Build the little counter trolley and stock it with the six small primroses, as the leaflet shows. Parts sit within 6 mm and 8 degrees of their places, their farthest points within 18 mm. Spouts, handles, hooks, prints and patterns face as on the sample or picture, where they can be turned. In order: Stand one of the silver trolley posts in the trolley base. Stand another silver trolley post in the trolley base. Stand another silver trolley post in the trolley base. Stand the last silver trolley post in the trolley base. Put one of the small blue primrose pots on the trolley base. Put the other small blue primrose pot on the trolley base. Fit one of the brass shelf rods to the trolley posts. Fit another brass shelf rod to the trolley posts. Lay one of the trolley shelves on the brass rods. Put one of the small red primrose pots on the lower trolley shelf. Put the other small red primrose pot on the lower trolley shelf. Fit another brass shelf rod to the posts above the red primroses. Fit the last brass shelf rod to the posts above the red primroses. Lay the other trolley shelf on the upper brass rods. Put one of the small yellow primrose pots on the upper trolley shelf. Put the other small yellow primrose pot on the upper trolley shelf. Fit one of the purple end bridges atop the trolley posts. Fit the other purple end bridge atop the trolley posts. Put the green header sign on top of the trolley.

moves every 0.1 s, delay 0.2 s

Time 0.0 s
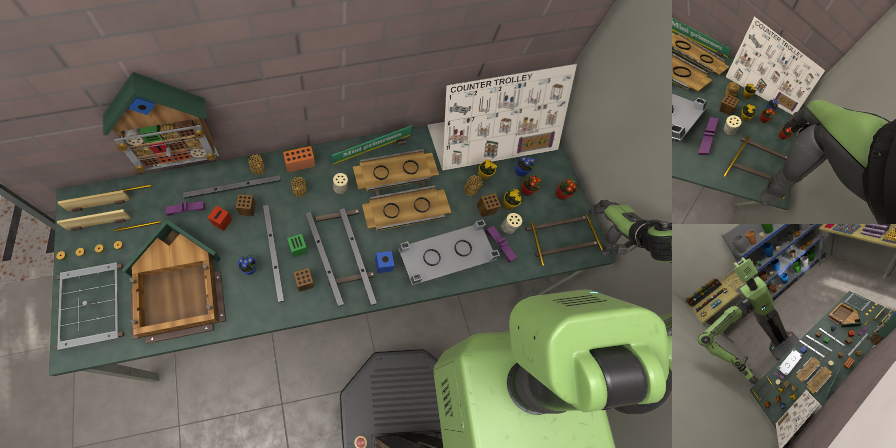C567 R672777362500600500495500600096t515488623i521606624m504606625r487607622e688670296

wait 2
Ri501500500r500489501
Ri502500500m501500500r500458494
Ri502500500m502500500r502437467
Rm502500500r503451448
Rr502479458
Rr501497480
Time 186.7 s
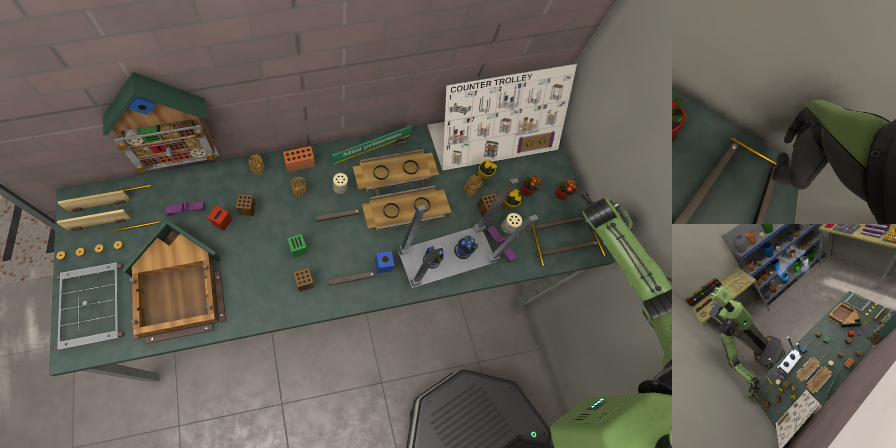C567 R706825383507600500598493518009t517530606i518564608m506543574r490541566e701773308

R505525495501500502500
R505524495
R504520497500501502500
R503518499
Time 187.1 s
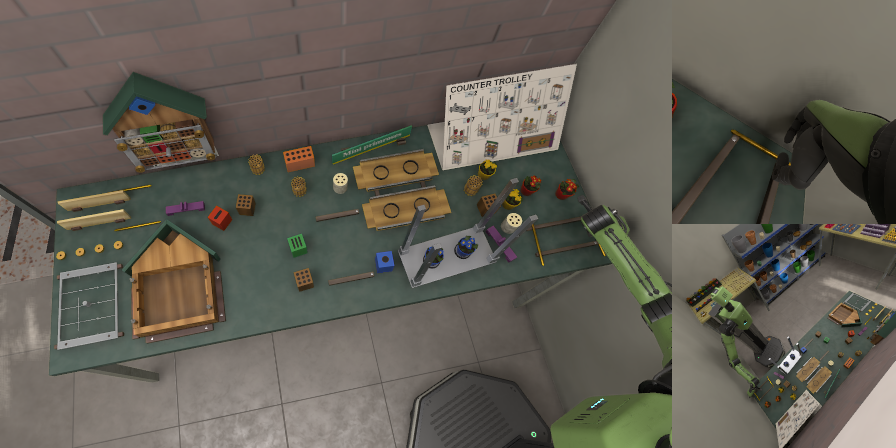C567 R707834381505600501598495518008t517530606i518563607m506543574r490541566e700775305

R502517501500500502500
R502515502499500502500i499502501
R502513502i499503501
Ri499504501
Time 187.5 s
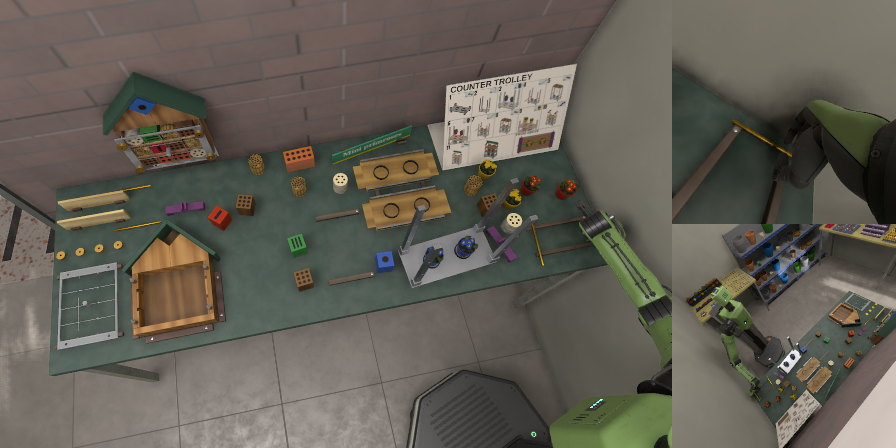C567 R707840381504600501598496518007t517530606i518562607m506543574r490541566e699776305

Ri499505500
hold
Ri499506501
Rt500504500i500499501
Rt500505500i500497501
Ri500496500
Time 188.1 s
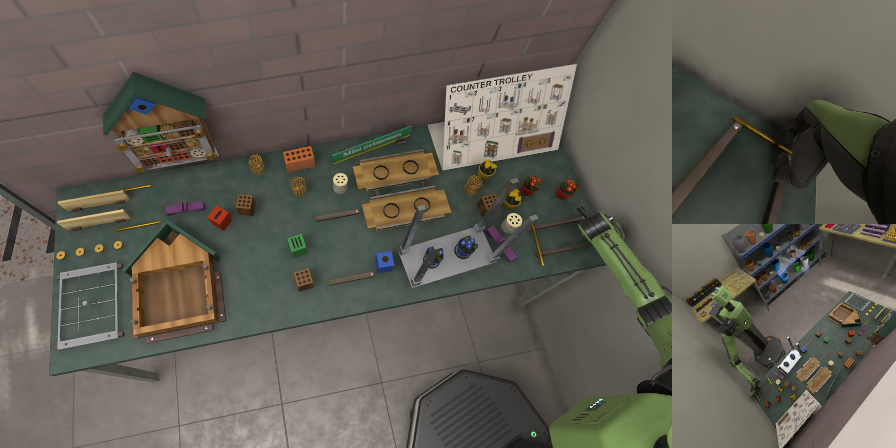C567 R707841380503600501598497519007t517530606i518561607m506543574r490541566e699777305

Rt500503500i500495500
Rt500502500i500496500
Rt500502500i500496500
R497502503500500501500t500503500i500497500
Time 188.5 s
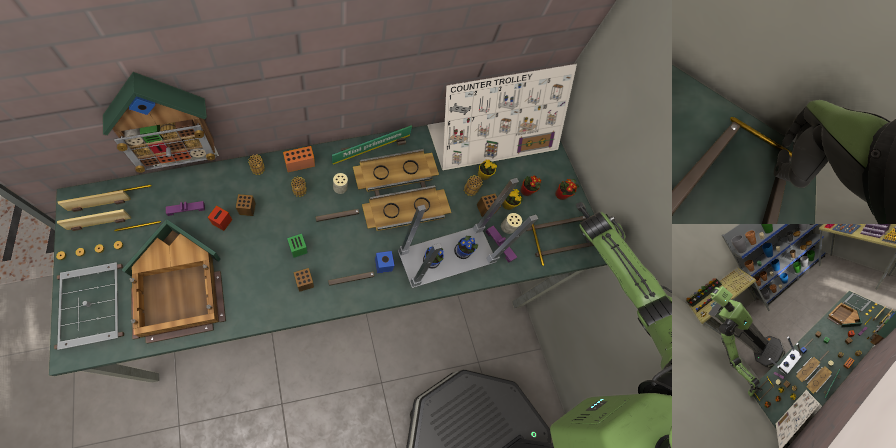C567 R709842380503600500598497518000t517535606i519555608m506543574r490541566e699777305

Rt500503500
Rt500504500
Rt500504500i500499500
Rt500504500
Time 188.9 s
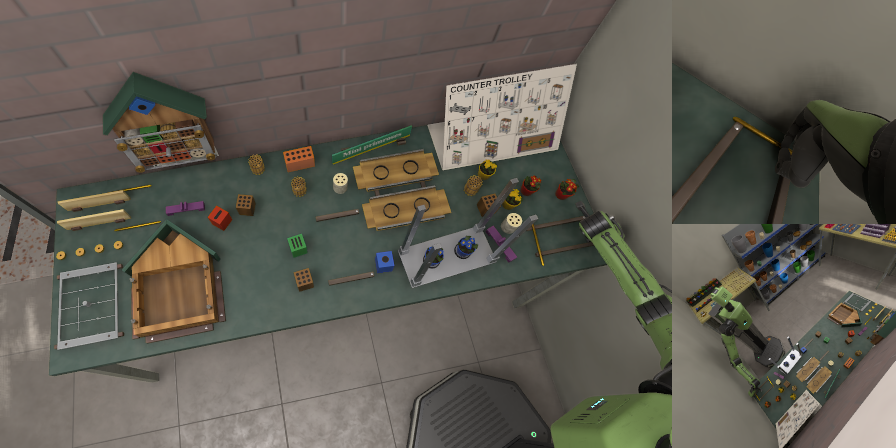C567 R708842381502600500598498518000t517538606i519552608m506543574r490541566e698777306

Rt501505497i501494497m500501499
Rt501502498i501496498m500500497r500500497
R501500499r500494499
hold
hold
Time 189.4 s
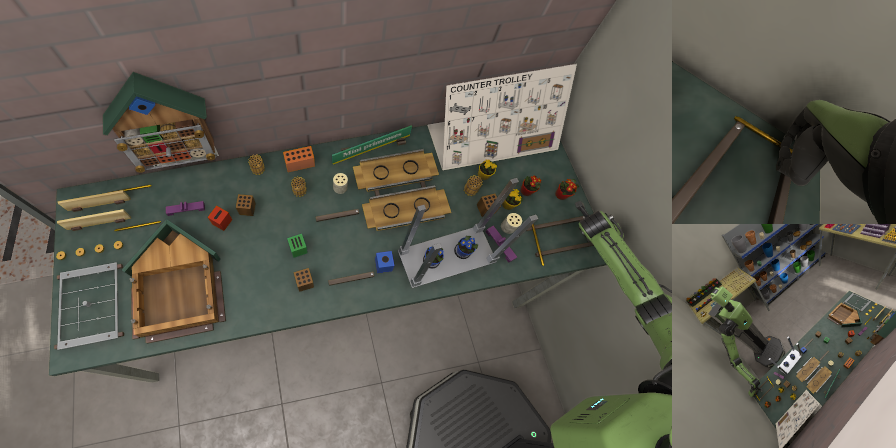C567 R708843381502600500598498518000t517540606i519551608m506543572r490539564e698777306

Rr500497502
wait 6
R499496500
R499491500500500499500
R499486499501500498500
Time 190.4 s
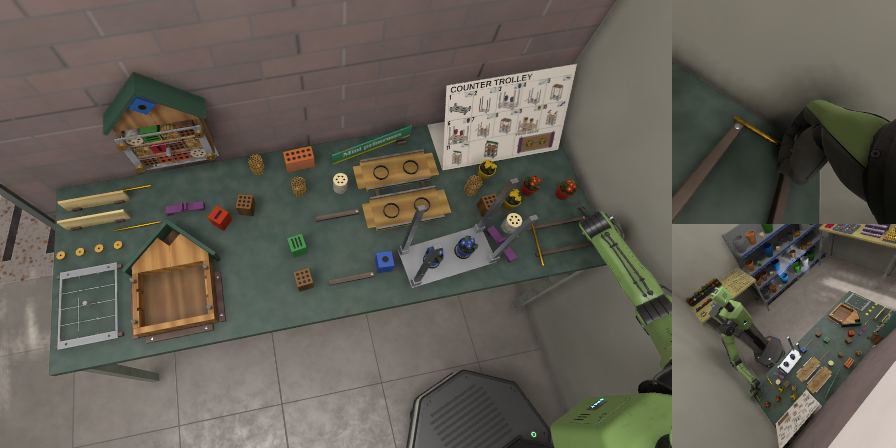C567 R708842381502600500598498518000t518540606i520551608m506543571r490533567e698777305

R499483499501500498500
R498479499500500497500
R496476499
R495477498500501498500
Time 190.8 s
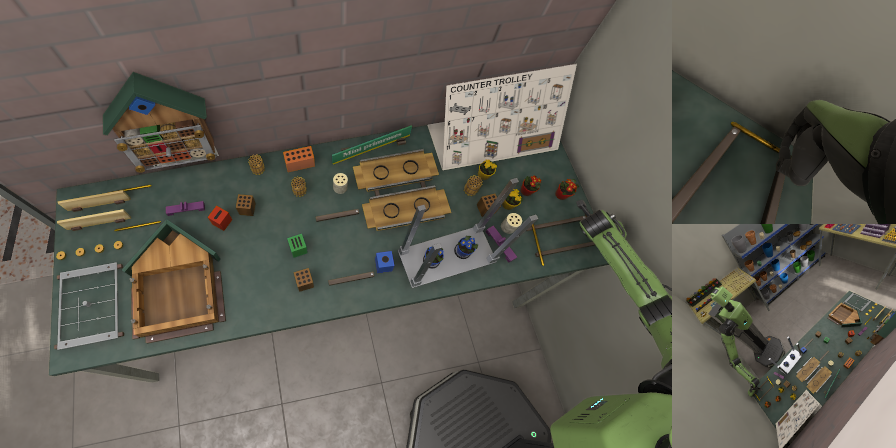C567 R708836381505600501598495518000t518540606i520551608m506543571r490533567e701775305

R496478498500501498500
R497484498
R498490499499500499500
hold
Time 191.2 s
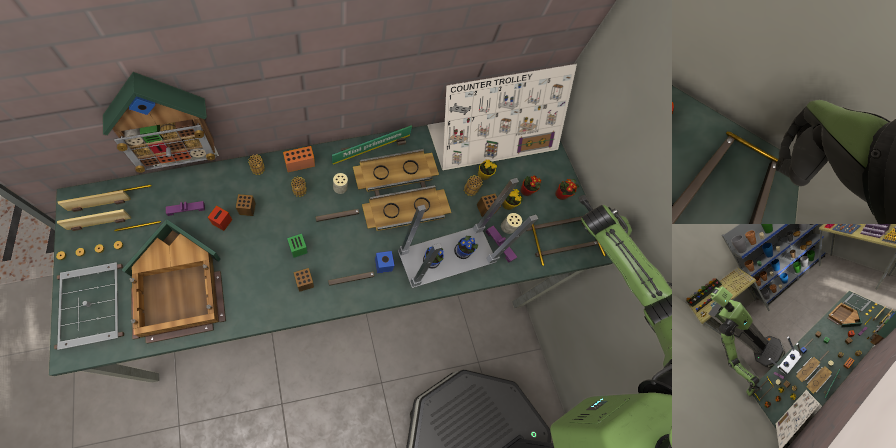C567 R706828380508600501598492517000t518540606i520551608m506543571r490533567e702774305

hold
hold
hold
hold
R495498502501499501500
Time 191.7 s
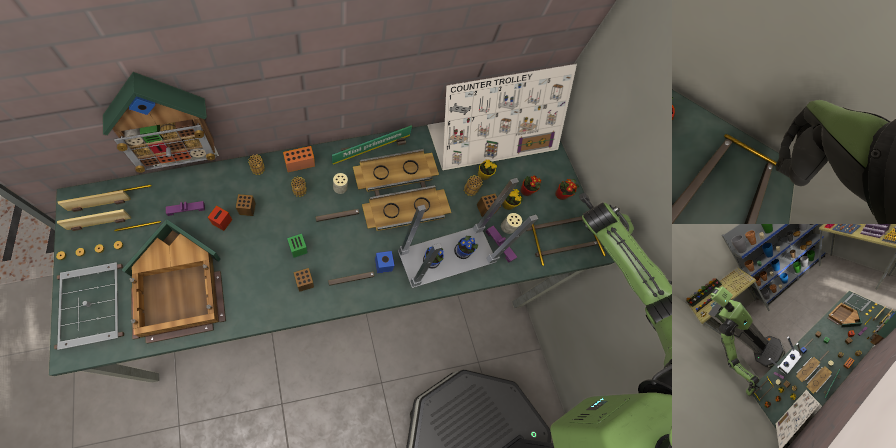C567 R706825380509600500598491517000t518540606i520551608m506543571r490533567e702774306

R490496504502498502500
R480492507503495503500
R471489510503493505500
R463485512504491507500
R457483513505490508500
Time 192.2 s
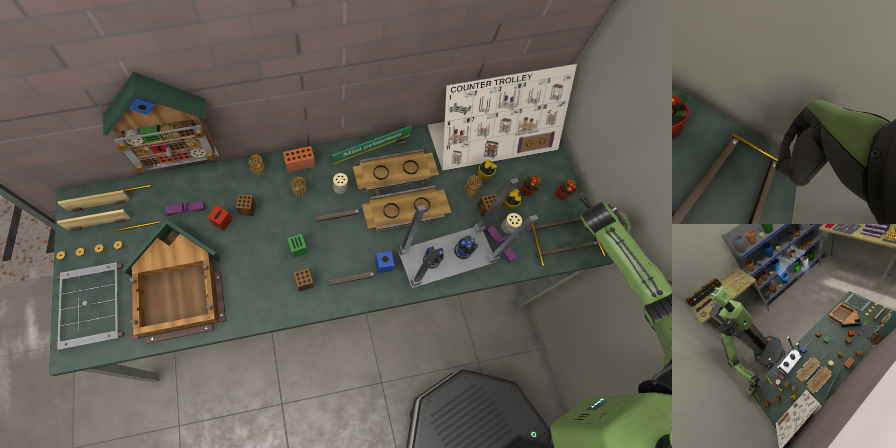C567 R700823383505600504597494522000t518540606i520551608m506543571r490533567e700775306

R454482513505490508500
R454482512505490508500
R453482510504489508500
R452484509503489508500
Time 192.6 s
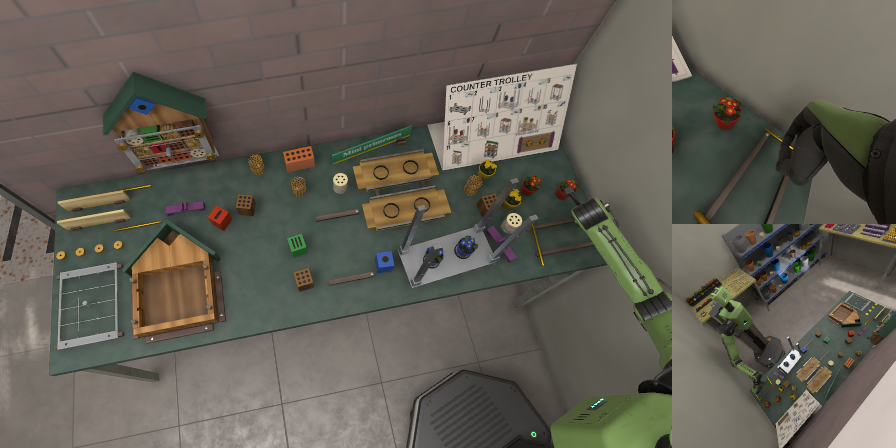C567 R682815389493599510593503535000t518540606i520551608m506543571r490533567e694777309

R452487507502490508500
R453490505501491508500
R460494503499492506500
R468498502498493505500
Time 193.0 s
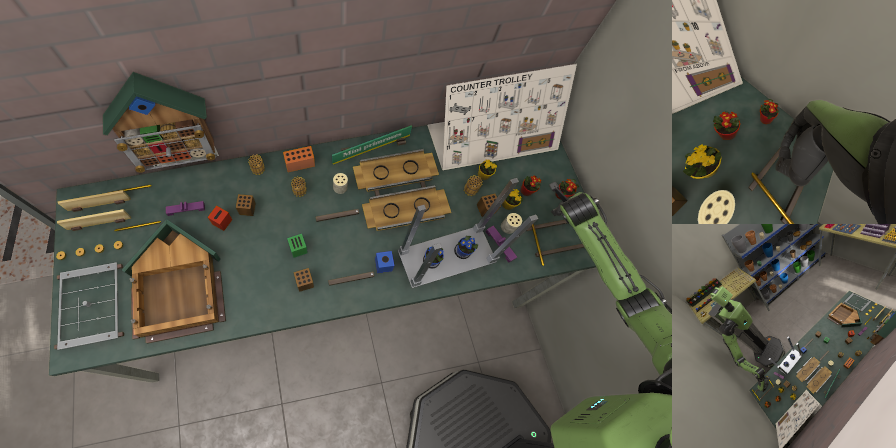C567 R661809393480597513586511550000t518540606i520551608m506543571r490533567e683779311

R478501501498496503500
R486502500499498502500
hold
hold
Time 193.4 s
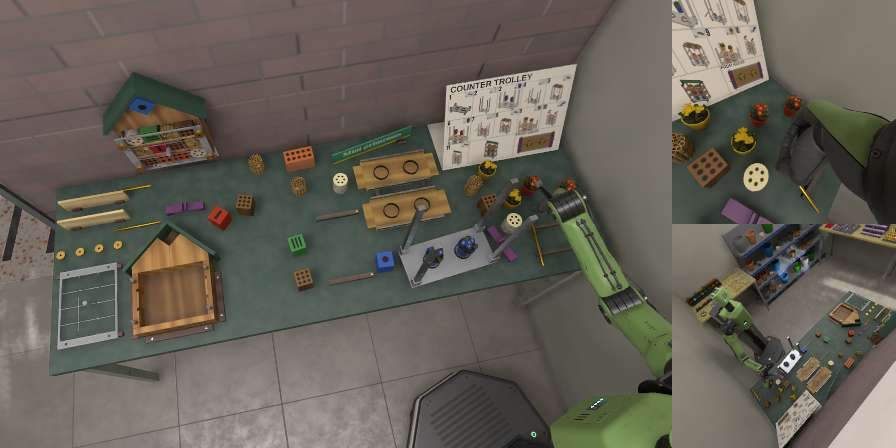C567 R649808393473596508581518556000t518540606i520551608m506543571r490533567e676779313

R500500500500500500500
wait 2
R503503500501500500500
R508506500502501499500
R516512499503502498500
